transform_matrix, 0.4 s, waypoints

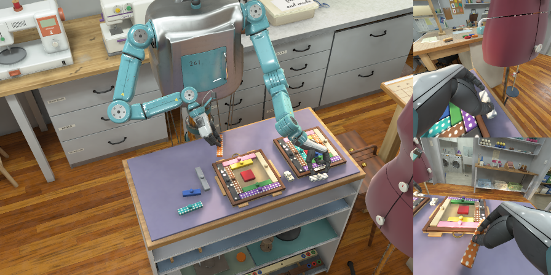R 398 -43 88, 21 50 -84, 92 -38 0, 3, tips 16 33 125, 16 58 126, 6 44 65. L 653 276 53, 57 -7 -82, -13 -99 0, 22, tips 15 -21 124, 15 -73 126, 6 -43 74. Base. Camera 1480 -440 1293, -67 21 -71, 34 94 -3
right matrix: 0.318 0.925 0.209 0.398 0.780 -0.380 0.497 -0.043 0.539 0.004 -0.842 0.088; gripper: 0.003; thumb: 0.016 0.033 0.125; index: 0.016 0.058 0.126; middle: 0.006 0.044 0.065
left matrix: 0.812 -0.129 0.569 0.653 -0.107 -0.992 -0.072 0.276 0.574 -0.002 -0.819 0.053; gripper: 0.022; thumb: 0.015 -0.021 0.124; index: 0.015 -0.073 0.126; middle: 0.006 -0.043 0.074
base: 0.000 0.000 0.000

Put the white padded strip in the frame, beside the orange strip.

right matrix: 0.158 0.982 0.104 0.472 0.826 -0.189 0.531 0.016 0.541 0.002 -0.841 0.088; gripper: 0.000; thumb: 0.017 0.047 0.120; index: 0.018 0.045 0.121; middle: 0.006 0.045 0.063
left matrix: 0.812 -0.131 0.568 0.653 -0.109 -0.991 -0.072 0.276 0.573 -0.003 -0.820 0.053; middle: 0.006 -0.044 0.074
